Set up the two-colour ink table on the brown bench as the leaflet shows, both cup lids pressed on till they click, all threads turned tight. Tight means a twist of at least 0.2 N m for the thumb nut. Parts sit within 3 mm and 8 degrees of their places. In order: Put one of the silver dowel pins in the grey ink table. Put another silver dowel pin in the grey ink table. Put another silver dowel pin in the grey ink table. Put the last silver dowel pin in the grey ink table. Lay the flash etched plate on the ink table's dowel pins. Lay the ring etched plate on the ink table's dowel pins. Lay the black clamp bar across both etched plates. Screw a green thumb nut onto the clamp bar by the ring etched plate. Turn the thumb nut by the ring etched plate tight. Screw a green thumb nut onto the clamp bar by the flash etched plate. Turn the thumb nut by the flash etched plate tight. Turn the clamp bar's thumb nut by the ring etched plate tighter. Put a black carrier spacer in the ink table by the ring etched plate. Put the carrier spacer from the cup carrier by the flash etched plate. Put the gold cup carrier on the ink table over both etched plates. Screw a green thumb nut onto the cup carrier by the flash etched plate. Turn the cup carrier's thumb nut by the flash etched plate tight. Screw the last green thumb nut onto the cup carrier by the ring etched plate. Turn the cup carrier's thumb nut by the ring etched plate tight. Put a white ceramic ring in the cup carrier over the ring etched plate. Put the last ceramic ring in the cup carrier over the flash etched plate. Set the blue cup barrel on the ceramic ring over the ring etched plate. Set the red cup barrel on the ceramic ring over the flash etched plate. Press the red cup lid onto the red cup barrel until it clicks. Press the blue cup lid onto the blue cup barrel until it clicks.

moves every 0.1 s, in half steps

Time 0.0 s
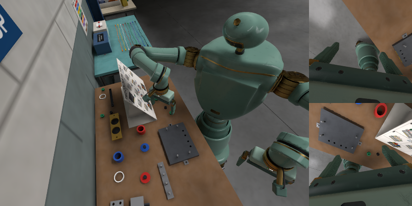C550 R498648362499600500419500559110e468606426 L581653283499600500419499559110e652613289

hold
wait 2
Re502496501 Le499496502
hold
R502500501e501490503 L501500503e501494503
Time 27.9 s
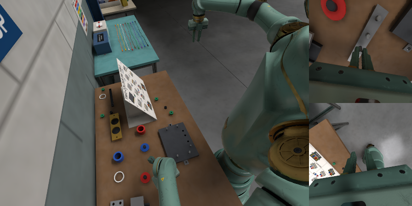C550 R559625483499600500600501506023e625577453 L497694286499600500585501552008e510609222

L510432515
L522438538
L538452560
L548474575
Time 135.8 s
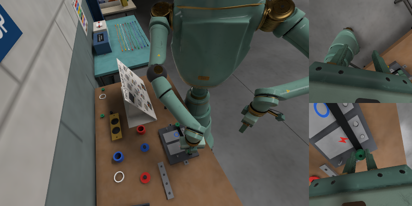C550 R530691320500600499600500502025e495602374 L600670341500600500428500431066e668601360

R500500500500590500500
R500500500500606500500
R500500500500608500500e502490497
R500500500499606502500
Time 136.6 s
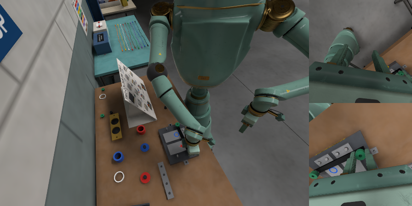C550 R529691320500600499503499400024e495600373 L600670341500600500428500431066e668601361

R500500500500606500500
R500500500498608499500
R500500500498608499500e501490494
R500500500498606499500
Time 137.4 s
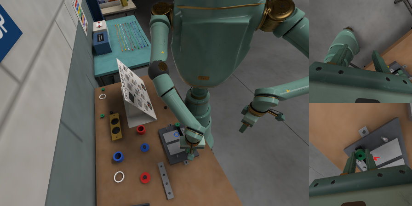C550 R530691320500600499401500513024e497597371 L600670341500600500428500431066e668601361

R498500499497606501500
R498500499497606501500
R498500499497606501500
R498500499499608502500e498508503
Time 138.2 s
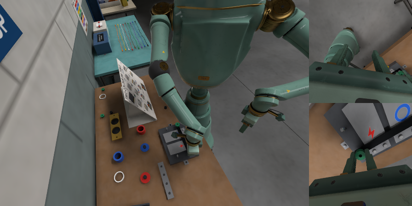C550 R530692320499600499512501599024e498596371 L601670341500600500428500431066e668601360

hold
hold
hold
R499498502
hold
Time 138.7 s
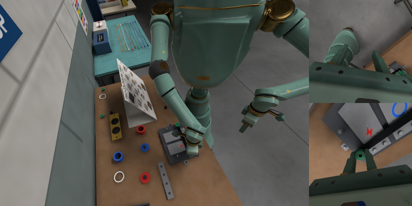C550 R530692320499600499516501599024e498596371 L601670341500600500428500431066e668601360

hold
hold
R499500502500500500513
hold
R500498500
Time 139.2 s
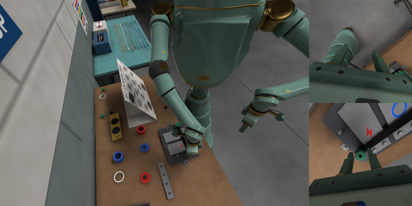C550 R530692320499600499516501599037e498596371 L600670341500600500428500431066e668601360

hold
R502498501500482500500
R500500500500440500500
R497500501500404500500
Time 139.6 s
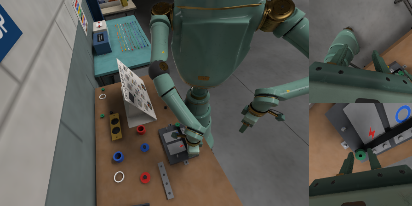C550 R530691320499600499495501600037e497597371 L601670341500600500428500431066e668601360

R499500502500392500500
R500500500500388500500e496506503
R500500500500390500500
R502498501500388500500
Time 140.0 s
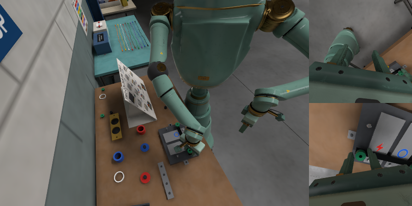C550 R529692320499600498423501563037e496598372 L600670341500600500428500431066e668601360

R501500503500390500500
R499500502500390500500e499504502
R500500500500388500500
R501498498500388500500
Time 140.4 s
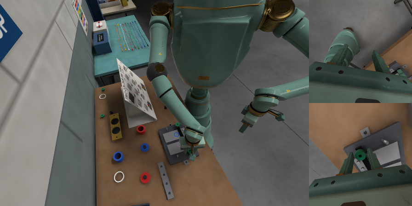C550 R530692320500600498401500484037e495600373 L600670341500600500428500431066e668601360

R499500502502390501500
R499500502499390502500
R500498500500388500500e497502501
R502498501500388500500
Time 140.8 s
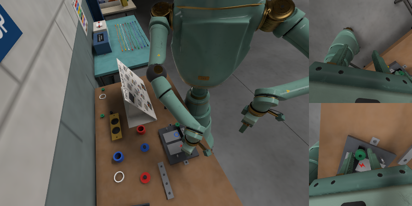C550 R530692320500600499446499416037e495602373 L600670341500600500428500431066e668601360

R500500500500388500500
R500500500500390500500
R499500502499390502500e502502501
R499498502499390502500
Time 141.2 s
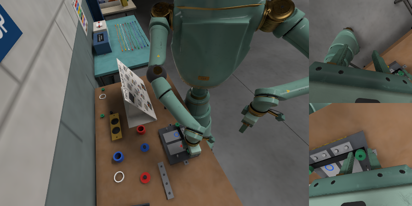C550 R530692320500600499517499401037e494603374 L600670341500600500428500431066e668601360

R500498500500388500500
R500500500500390500500
R500500500500390500500e500502500
R500500500500388500500
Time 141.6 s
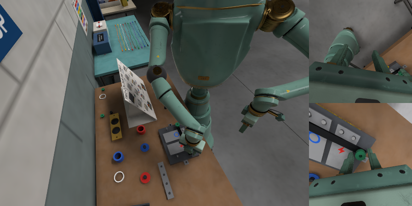C550 R530692320500600499585500447037e494604375 L600670341500600500428500431066e668601360

R500498500500390500500
R499500502500388500500
R499500502500388500500e499500502
R500500500500406500500
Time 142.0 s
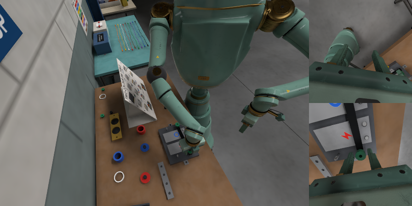C550 R529692320500600499592501539037e494605375 L600670341500600500428500431066e668601360

R502498501500450500500
hold
hold
R498500499500500500463
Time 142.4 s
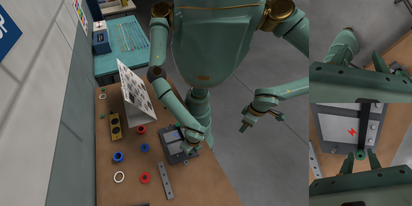C550 R530692320500600499581501559037e494605375 L601670341500600500428500431066e668601360

hold
hold
hold
R500498500498504499500
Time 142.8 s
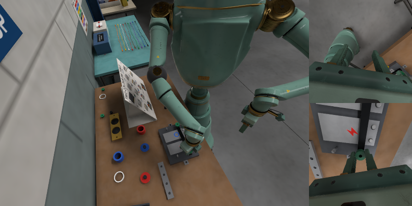C550 R530692320500600499581501559024e495605375 L601670341500600500428500431066e668601360

R500498500498540499500
R500498500500584500500
R500500500500604500500e502494497
R500500500499608502500
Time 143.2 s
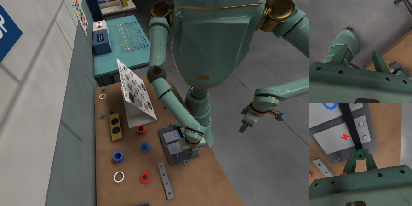C550 R530692320500600499599500511024e494605375 L600670341500600500428500431066e668601360

R500500500500610500500
R500500500500612500500
R500500500500612500500e502492497
R500500500500610500500
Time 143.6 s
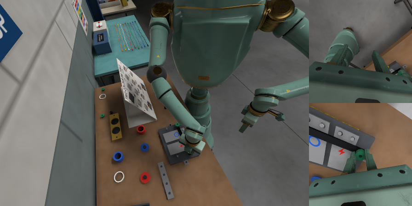C550 R530692320500600499574499433024e494604374 L600670341500600500428500431066e668601360

R500500500500612500500
R500500500500610500500
R500500500500612500500
R500500500500612500500e502490497
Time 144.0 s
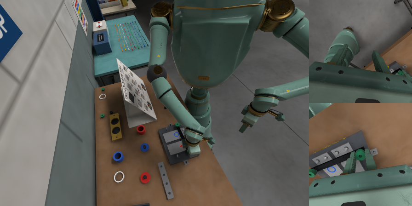C550 R530692320500600499509499400024e495603374 L600670341500600500428500431066e668601360

R500500500500610500500
R500500500500610500500
R500500500500612500500
R500500500500610500500e502490497
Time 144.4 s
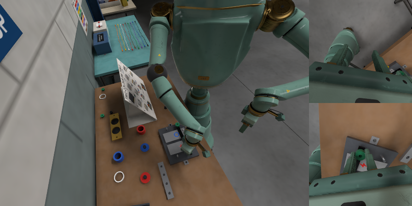C550 R530692320500600499424499435024e495602373 L600670341500600500428500431066e668601360

R500500500500612500500
R500500500500612500500
R500500500498612499500
R500500500498612499500e502490497
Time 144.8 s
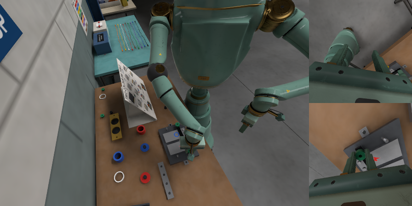C550 R530692320500600499400500502024e495600373 L600670341500600500428500431066e668601360

R500500500500612500500
R500500500500610500500
R500500500498610499500
R500500500500610500500e505488496
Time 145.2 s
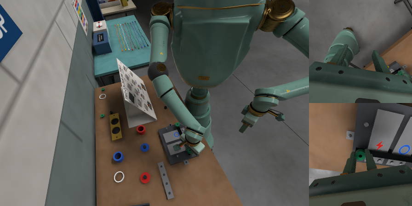C550 R530692320500600499436501577024e496599372 L601670341500600500428500431066e668601361

R500500500500610500500
R500500500499608502500
R500500500499572502500
R500500500500530500500
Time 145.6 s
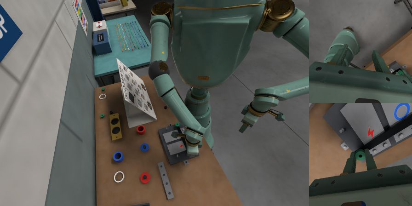C550 R530692320500600499514501599024e497597371 L600670341500600500428500431066e668601360

hold
hold
R499500502500498500513
hold
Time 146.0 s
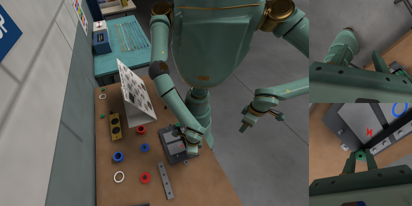C550 R530692320500600499516501599037e497597371 L600670341500600500428500431066e668601360

hold
R500498500
R500498500500484500500
R500500500500440500500
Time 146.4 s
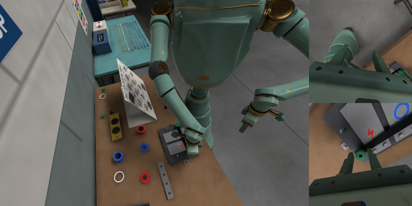C550 R530692320500600499511501599037e497597371 L601670341500600500428500431066e668601360

R499500502500404500500e496504503
R499498502500392500500
R500498500500390500500
R502500501500388500500
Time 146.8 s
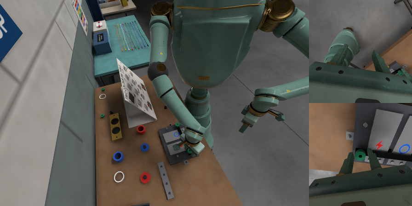C550 R530692320500600499430501572037e496599372 L601670341500600500428500431066e668601360

R502500501500388500500e496504503
R500500500500388500500
R500498500500390500500
R499498502500388500500
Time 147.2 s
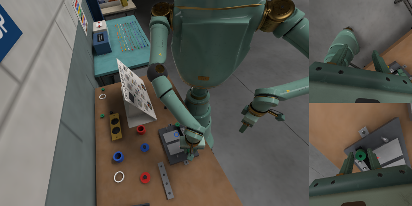C550 R530692320500600499400500505037e495600373 L600670341500600500428500431066e668601360

R499500502500390500500e499504502
R500500500500388500500
R501500498500390500500
R500500500500390500500
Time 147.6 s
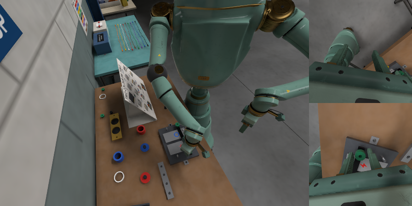C550 R530692320500600499430499428037e495602373 L601670341500600500428500431066e668601360

R499498502499390502500e499502502
R499500502499390502500
R502500501500390500500
R502500501500390500500
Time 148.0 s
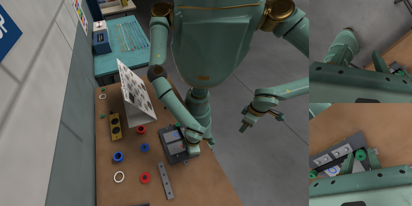C550 R530692320500600499517499401037e495603374 L601670341500600500428500431066e668601361

R498498499500388500500e498500499
R500500500500388500500
R502500501500390500500
R501498503500390500500
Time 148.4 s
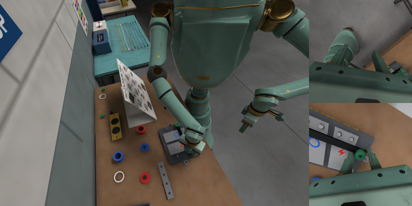C550 R530692320500600499585500447037e495604375 L600670341500600500428500431066e668601360

R499498502500390500500
R498500499500388500500e500500500
R500500500500390500500
R500498500500390500500
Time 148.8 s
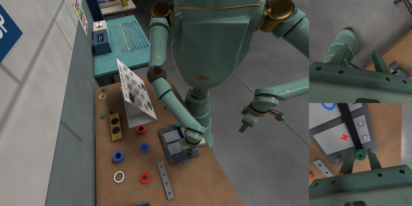C550 R530692320500600499596501529037e495605375 L600670341500600500428500431066e668601360

R500500500500406500500
R500500500498450499500
hold
R499498502500500500500
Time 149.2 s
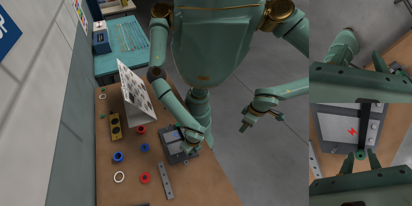C550 R530692320500600498581501558037e494606375 L600670341500600500428500431066e668601360

hold
hold
R500500500500500500463
hold
hold
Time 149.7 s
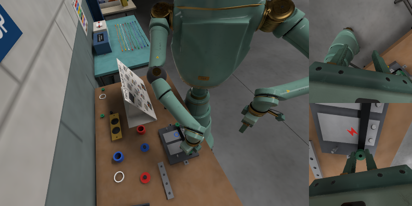C550 R530692320500600499581501558024e494606375 L601670341500600500428500431066e668601360

hold
R499500502500518500500
R499500502500562500500e502492497
R499500502500596500500
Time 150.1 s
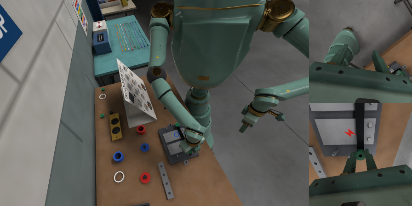C550 R530692320500600499592501540024e494605375 L601670341500600500428500431066e668601360

R500500500500608500500
R500500500500610500500
R500500500500610500500e501494498
R500500500500610500500
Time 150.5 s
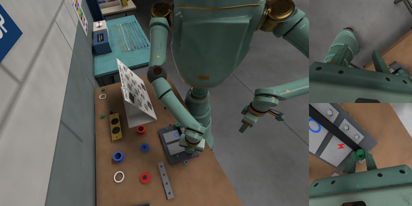C550 R530692320500600499591500459024e495604375 L600670341500600500428500431066e668601360

R500500500498610499500
R500500500498612499500
R500500500500610500500e502492497
R500500500500612500500
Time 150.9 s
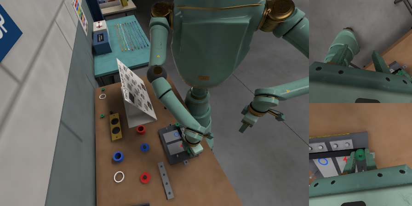C550 R530692320500600499529499404024e495603374 L600670341500600500428500431066e668601360

R500500500498610499500
R500500500498612499500
R500500500500610500500e505492496
R500500500500610500500
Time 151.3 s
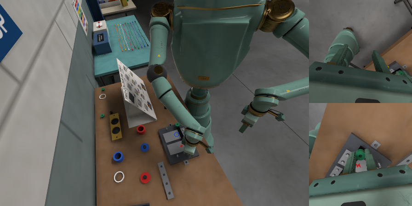C550 R530692320500600499448499414024e495602374 L600670341500600500428500431066e668601360

R500500500498610499500
R500500500500612500500
R500500500500612500500e505490496
R500500500497612501500
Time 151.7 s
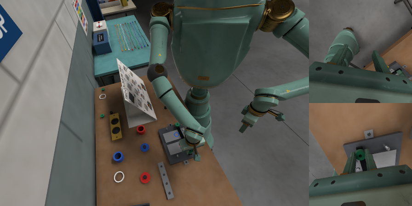C550 R530692320500600499402500482024e496601373 L600670341500600500428500431066e668601360

R500500500500612500500
R500500500500612500500
R500500500500610500500
R500500500500610500500e505488496
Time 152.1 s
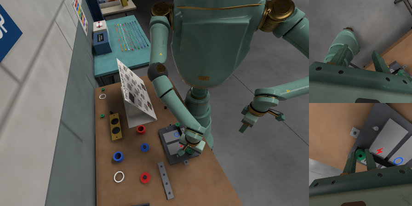C550 R530692320500600499416500554024e496600372 L601670341500600500428500431066e668601360

R500500500500610500500
R500500500500610500500
R500500500500612500500
R499500502499592502500
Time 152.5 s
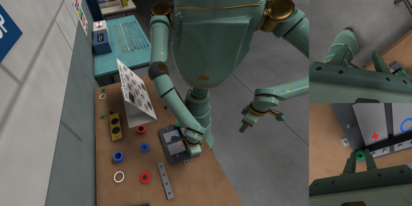C550 R530692320500600499494501600024e497598372 L600670341500600500428500431066e668601360

R499500502499550502500
R499500502500516500500
hold
hold
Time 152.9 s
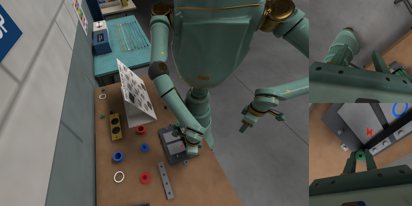C550 R530692320500600499516501599024e497598371 L601670341500600500428500431066e668601360

R499500502500500500513
hold
R500500500
hold
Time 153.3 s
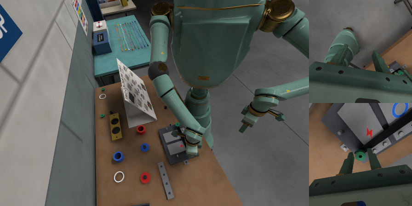C550 R530692320500600499517501599037e497598371 L600670341500600500428500431066e668601360

R500498500500482500500e504494497
R500498500500438500500
R500498500500404500500
R499500502500390500500
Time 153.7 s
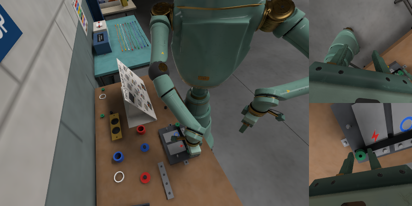C550 R530692320500600499475501597037e497598372 L601670341500600500428500431066e668601360

R500500500500390500500
R502500501500388500500e498504503
R499500502500390500500
R500498500500390500500
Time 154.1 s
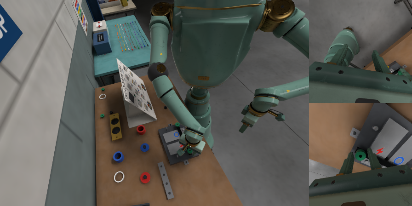C550 R530692320500600499411500546037e496600372 L601670341500600500428500431066e668601360

R500500500500390500500
R499500502500390500500e499504502
R499500502500388500500
R500498500500390500500
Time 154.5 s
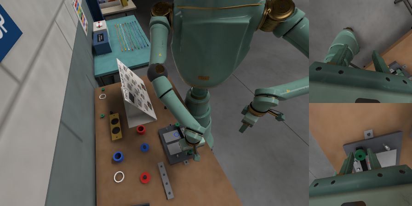C550 R530692320500600499407500463037e495601373 L600670341500600500428500431066e668601360

R500500500500390500500
R500500500499390502500e499502502
R500500500499390502500
R502498501500390500500
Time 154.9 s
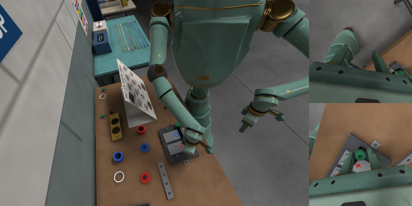C550 R530692320499600498465498406037e495603374 L600670341500600500428500431066e668601360

R501498503500390500500
R500498500500390500500e499500502
R500500500500390500500
R500500500500390500500
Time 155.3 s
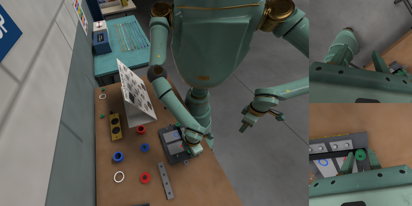C550 R530692320500600499547499412037e495604374 L600670341500600500428500431066e668601360

R499500502500390500500
R499500502500388500500e498500499
R500498500499388502500
R501498498500390500500
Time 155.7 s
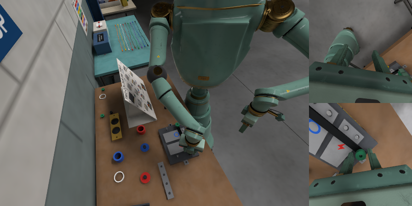C550 R530692320499600499597500477037e495604375 L600670341500600500428500431066e668601360

R500500500500390500500
R499500502500390500500
R499498502500408500500
R499500502500448500500e498496499
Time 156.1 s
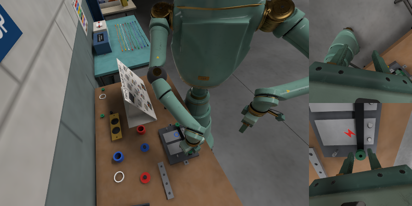C550 R530692320499600499585501553037e495606375 L600670341500600500428500431066e668601360

hold
hold
hold
R500498500500500500463
